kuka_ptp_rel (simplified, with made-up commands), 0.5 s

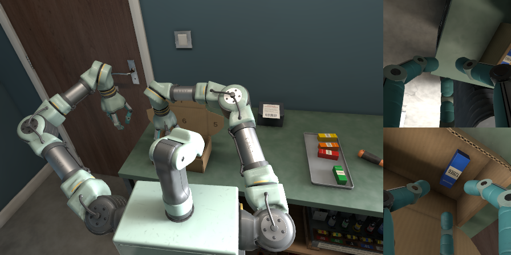R joints 119 -10 -98 74 -98 104 148, 453 145 929, 12 -2 -99, 16 99 0, 51, tips 0 -33 146, 29 17 147, -29 16 147. L joints 127 56 -101 95 -115 130 -54, 464 346 994, 7 -4 -100, 67 -74 8, 26, tips 0 21 146, 18 -11 147, -18 -10 147. Torso joints 174. Base. Camera -300 -118 1580, 78 17 -61, 15 -99 -9

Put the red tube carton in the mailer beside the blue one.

R: PTP_REL {A1 2.09, A2 17.02, A3 0.42, A4 20.51, A5 -0.38, A6 1.41, A7 19.08}
R: GRIP(51.3)
L: PTP_REL {A1 0.01, A2 0.11, A3 -0.03, A4 -0.01, A5 -0.01, A6 -0.01, A7 -0.10}
L: GRIP(25.6)
